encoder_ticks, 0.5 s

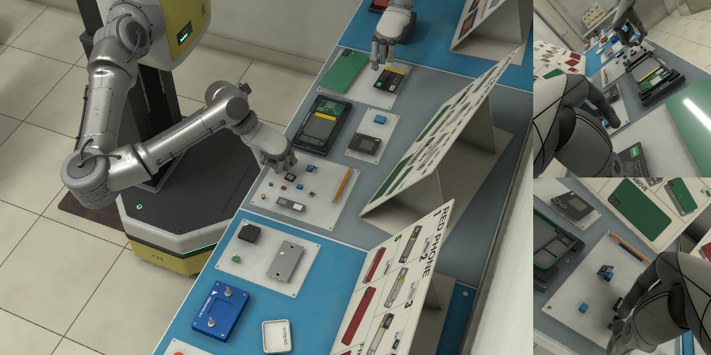R joints 37 78 -26 129 -121 79 -124, 523 -294 22, 0 0 -100, 100 -1 0, 0, tips 18 41 123, 19 61 124, 7 47 70, -11 45 63. L joints 59 50 -39 104 105 -69 -33, 642 96 62, 0 -21 -98, 0 98 -21, 28, tips 15 -20 122, 17 -82 124, 7 -47 81, -11 -43 72. Torso joints 576. Camera 1024 -1226 1292, -31 55 -78, 91 42 -7
2465,2938,1749,3513,672,2944,632,0,18,41,123,19,61,124,7,47,70,-11,45,63,2719,2620,1605,3226,3239,1265,1667,28,15,-20,122,17,-82,124,7,-47,81,-11,-43,72,576

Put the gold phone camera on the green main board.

2532,2887,1730,3527,665,3021,672,1,19,47,121,20,56,121,7,48,70,-11,45,62,2719,2620,1606,3225,3239,1265,1667,28,15,-20,122,17,-82,124,7,-47,81,-11,-43,71,576
